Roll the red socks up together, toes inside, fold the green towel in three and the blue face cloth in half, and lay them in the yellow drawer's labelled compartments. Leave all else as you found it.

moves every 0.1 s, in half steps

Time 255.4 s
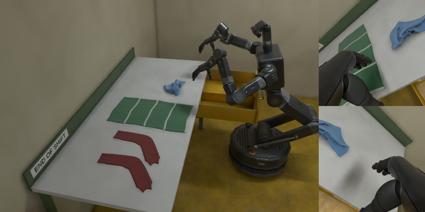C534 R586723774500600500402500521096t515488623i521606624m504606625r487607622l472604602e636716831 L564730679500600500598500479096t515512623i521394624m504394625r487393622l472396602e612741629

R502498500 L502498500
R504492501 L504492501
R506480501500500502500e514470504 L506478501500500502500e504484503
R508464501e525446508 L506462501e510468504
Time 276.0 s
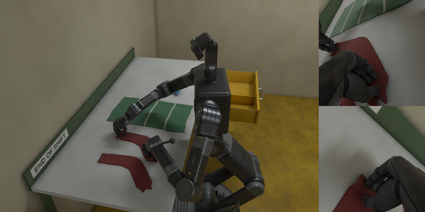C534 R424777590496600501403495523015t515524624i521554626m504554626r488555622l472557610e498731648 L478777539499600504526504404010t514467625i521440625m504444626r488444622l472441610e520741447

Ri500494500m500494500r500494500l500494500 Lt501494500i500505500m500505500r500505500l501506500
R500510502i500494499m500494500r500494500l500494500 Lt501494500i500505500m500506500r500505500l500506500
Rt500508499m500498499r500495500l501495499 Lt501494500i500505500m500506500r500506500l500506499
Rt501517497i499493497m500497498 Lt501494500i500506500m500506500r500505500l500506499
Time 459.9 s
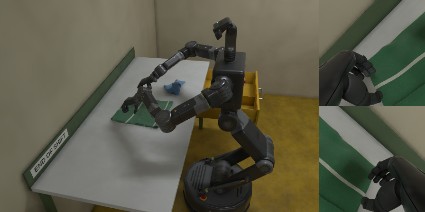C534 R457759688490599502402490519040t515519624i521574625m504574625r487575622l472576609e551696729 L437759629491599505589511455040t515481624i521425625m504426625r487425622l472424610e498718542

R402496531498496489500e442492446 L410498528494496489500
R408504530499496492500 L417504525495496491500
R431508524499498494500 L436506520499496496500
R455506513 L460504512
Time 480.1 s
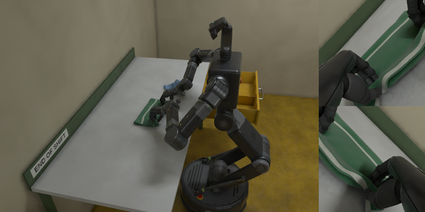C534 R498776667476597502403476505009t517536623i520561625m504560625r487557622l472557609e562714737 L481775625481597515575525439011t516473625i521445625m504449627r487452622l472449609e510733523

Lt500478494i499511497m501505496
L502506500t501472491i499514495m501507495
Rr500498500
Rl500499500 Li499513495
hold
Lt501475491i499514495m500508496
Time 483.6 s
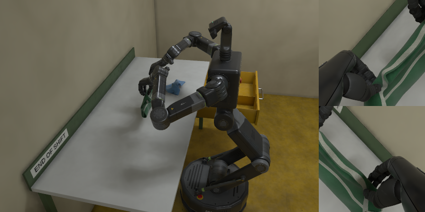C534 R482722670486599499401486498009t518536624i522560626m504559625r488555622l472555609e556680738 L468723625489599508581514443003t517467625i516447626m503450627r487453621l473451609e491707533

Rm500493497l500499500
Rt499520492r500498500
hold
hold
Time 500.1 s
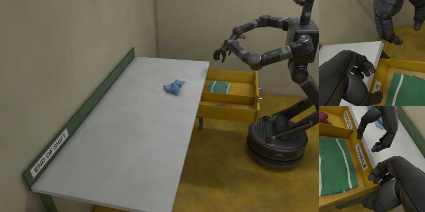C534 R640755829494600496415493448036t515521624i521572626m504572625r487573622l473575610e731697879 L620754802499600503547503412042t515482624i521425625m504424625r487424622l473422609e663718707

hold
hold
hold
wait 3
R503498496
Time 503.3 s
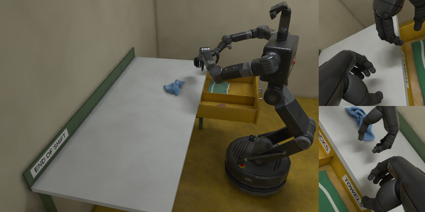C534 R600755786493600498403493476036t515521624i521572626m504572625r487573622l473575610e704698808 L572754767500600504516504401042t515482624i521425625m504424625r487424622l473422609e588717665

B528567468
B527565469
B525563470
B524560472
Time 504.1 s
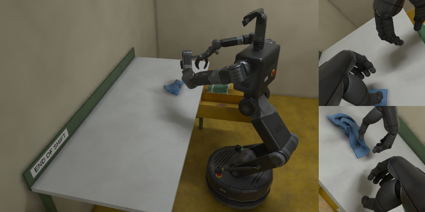C534 R574755770493600499401493493036t515521624i521572626m504572625r487573622l473575610e679698773 L543754755500600504500504400042t515482624i521425625m504424625r487424622l473422609e542717652

B516539482
B513534484
B511528486
B509522490
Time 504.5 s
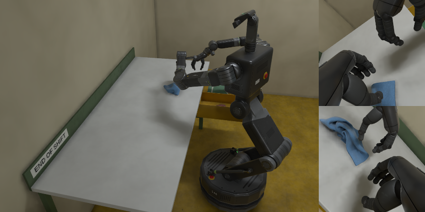C534 R566755766493600500400493497036t515521624i521572626m504572625r487573622l473575610e671698764 L535754752501600504495504400042t515482624i521425625m504424625r487424622l473422609e528717650

B506516493
B503510495
B502505498
B506508503
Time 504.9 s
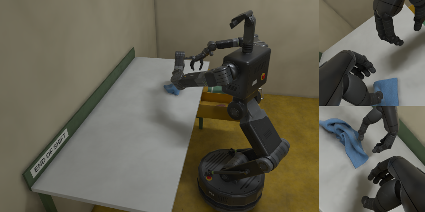C534 R564754765493600500400493498036t515521624i521572626m504572625r487573622l473575610e669698761 L533754752500600504494504400042t515482624i521425625m504424625r487424622l473422609e523717649

B513520509
B521533513
B526542516
B528544518
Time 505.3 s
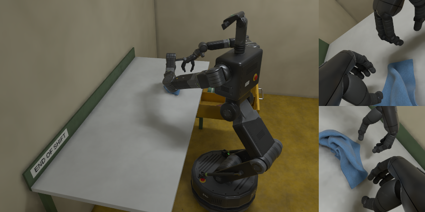C534 R541755758493600499400493494036t515521624i521572626m504572625r487573622l473575610e649698759 L511754744500600504499504400042t515482624i521425625m504424625r487424622l473422609e508718641

B525539516
B518529512
B509515506
hold
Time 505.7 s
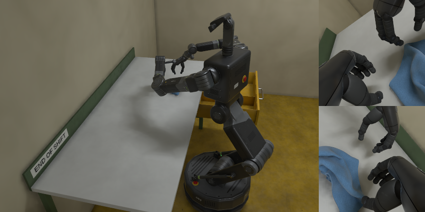C534 R525755752494600500401494491036t515521624i521572626m504572625r487573622l473575610e631697756 L495754737501600504502504400042t515482624i521425625m504424625r487424622l473422609e493717634

hold
hold
hold
hold
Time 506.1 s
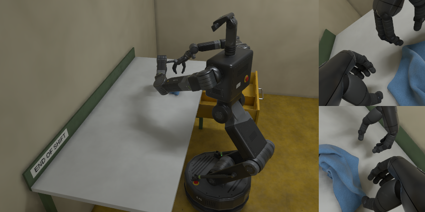C534 R527755753493600499401493491036t515521624i521572626m504572625r487573622l473575610e631698756 L497754738500600504501504400042t515482624i521425625m504424625r487424622l473422609e494717634

hold
hold
hold
L506510499
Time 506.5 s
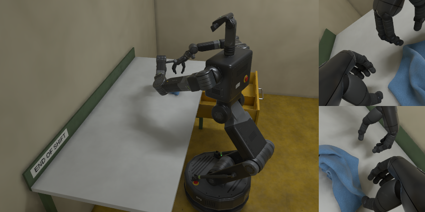C534 R527755753493600499401493491036t515521624i521572626m504572625r487573622l473575610e631698756 L496754738500600504501504400042t515482624i521425625m504424625r487424622l473422609e494717634

R499498496 L508528499500502500500
L514552500
L520570501500502500500
L520576501
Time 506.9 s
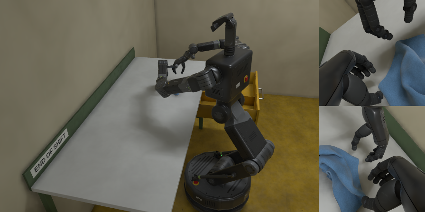C534 R526755753493600499401493491036t515521624i521572626m504572625r487573622l473575610e631698756 L500766738500600503500503400042t515482624i521425625m504424625r487424622l473422609e497722635

L516570501502502500500
L508550499
L502532498500502500500
L498512498
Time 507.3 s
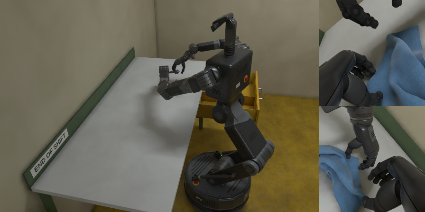C534 R527755753493600499401493491036t515521624i521572626m504572625r487573622l473575610e631698756 L501776739500600503499503400042t515482624i521425625m504424625r487424622l473422609e500727635

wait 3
Lt499501500
L500502498t499498500i500503500m500503500r500503500l500504500
Lt499496500i500505500m500505500r500505500l500506500
L501502496r500505500
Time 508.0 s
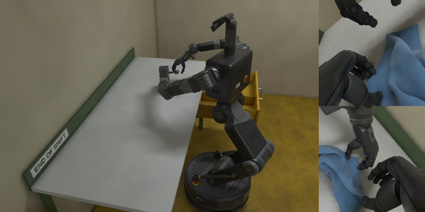C534 R527755753493600499401493491036t515521624i521572626m504572625r487573622l473575610e631698756 L501776739500600503499503400037t515480624i521429625m504428625r487427622l473426609e501727635

Lt500495500i500505500m500505500r500505500l500506500
L500504498t500496500i500505500m500505500r500505500l500505500
Lt500496500i500505500m500505500r500505500l500505500
Lt500495500i500505500m500505500r500505500l500505500
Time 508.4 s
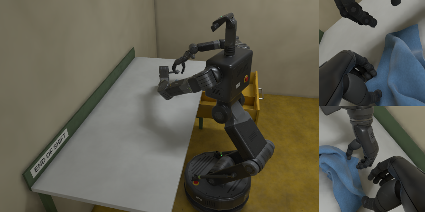C534 R527755753493600499401493491036t515521624i521572626m504572625r487573622l473575610e631698756 L501776739500600503499503400028t514477624i521434625m504434625r488433622l473432609e501727635

Li500505500m500505500r500505500l500504500
Lt501495500i500505500m500505500r500505500l500504500
Lt501494500i500505500m500505500r500505500l500504500
Li500505500m500505500r500505500l500504500
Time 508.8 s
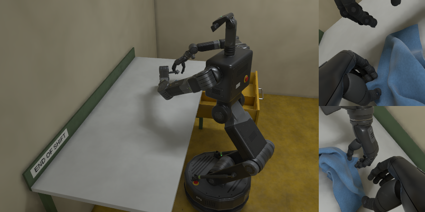C534 R527755753493600499401493491036t515521624i521572626m504572625r487573622l473575610e631698756 L501776739500600503499503400018t515473625i521440625m504439625r487439622l472438609e501727635

Lt500494500i500505500m500505500r500505500l500504500
Lt500494500i500505500m500505500r500505500l500504500
Lt500493500i500506500m500505500r500505500l500504500
Lt500492500i500506500m500506500r500505500l500504500
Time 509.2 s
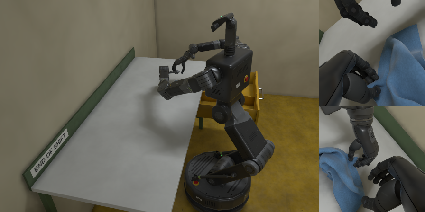C534 R527755753493600499401493491036t515521624i521572626m504572625r487573622l473575610e631698756 L501776739500600503499503400010t514470625i522445626m504445626r487445622l472442609e501727635

Lt501497499i500507499m500506499r500505500l500504500
L499504496i499508498m500507499r500506500l500504500
Lm500506499r500505500l500505500
Lt501487497i499506498m500502499l500506500
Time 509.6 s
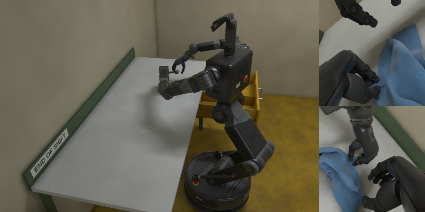C534 R527755753493600499401493491036t515521624i521572626m504572625r487573622l473575610e631698756 L501776739500600503499503400004t515470625i521450625m504451626r487452622l472448609e501727635

Lt502479494i499508496m500502497
Lt503472491i499511495m500504496
hold
hold
hold
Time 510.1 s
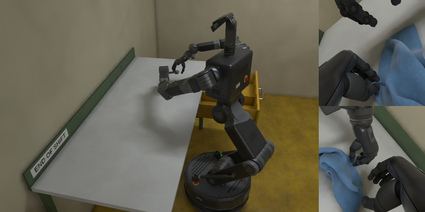C534 R527755753493600499401493491036t515521624i521572626m504572625r487573622l473575610e631698756 L501776739500600503499503400000t516464624i523449626m503449625r487452622l472451609e500727635

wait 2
L500486498
L500470498
L500448498
L501432496
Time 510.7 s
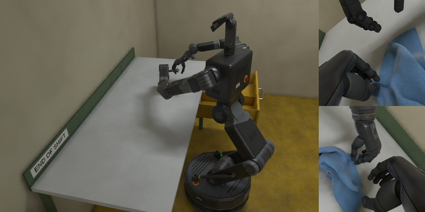C534 R527755753493600499401493491036t515521624i521572626m504572625r487573622l473575610e631698756 L501771739500600503499503400000t516463624i523449626m503449625r487453622l472451609e499725635

L501436496i497514494
L501454496
L500474498
hold
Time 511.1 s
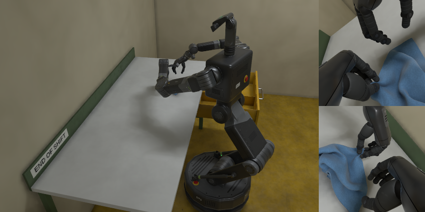C534 R527755753493600499401493491036t515521624i521572626m504572625r487573622l473575610e631698756 L501762739500600504499504400000t515463624i522448626m503449625r487453622l472451609e497722635

R500498498
hold
hold
hold
hold
L501498496
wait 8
R500500498500506500500
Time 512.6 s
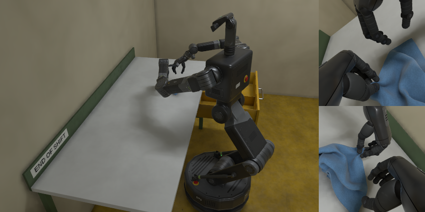C534 R527755753493600499401493491036t515521624i521572626m504572625r487573622l473575610e631698756 L501762739500600503499503400000t515463624i522448626m503449625r487453622l472451609e497722635

R502502498500512500500 L501496496500504500500
R504508501500520500500 L501496496500508500500
R504512501500528498500 L500496498500510500500
R502514502500534498500 L500498498502510500500
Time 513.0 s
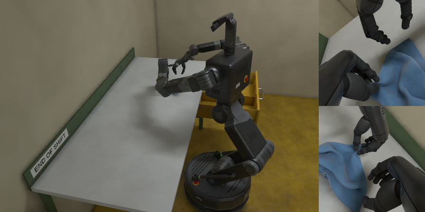C534 R527757754494600500400494505036t515521624i521572626m504572625r487573622l473575610e632698756 L501761739500600503494503400000t515463624i522448626m503449625r487453622l472451609e497722635

R502514502500536500500 L500498498502512500500
R504516503500536500500 L499498496500512500500
R504514503500536500500 L500496498500512500500
R504516503500536498500 L500496498500512500500
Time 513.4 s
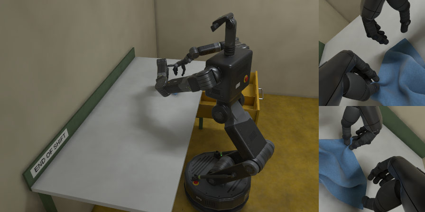C534 R528760755494600501405494530036t515521624i521572626m504572625r487573622l473575610e631701756 L501761739501600504486504401000t515463624i522448626m503449625r487453622l472451609e497721636

R504514503500538498500 L500498498500512500500
R504514503502538500500 L501498496500512500500
R502514502502536500500e484512497 L501498496500512500500
R504516503500536500500 L500498498500512500500
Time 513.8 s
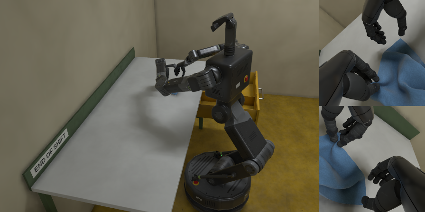C534 R529764756495600503416494554036t515521624i521572626m504572625r487573622l473575610e629704755 L501761739501600503477504403000t516463624i522448626m503449625r487453622l472451609e497720637

R504516503500536500500 L500498498500512500500
R504518503500536498500 L501498496500512500500
R504522503500536498500 L501496496500510500500
R502532500500534500500 L500496498500508500500
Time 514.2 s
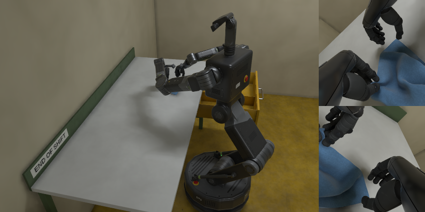C534 R529768757496600504434495575036t515521624i521572626m504572625r487573622l473575610e624708754 L501761739501600503469503405000t516463624i522448626m503449625r487453622l472451609e498720638

R502542498500532500500 L500498498
R500538498500524498500
R498528498502516498500
R500514498502508500500
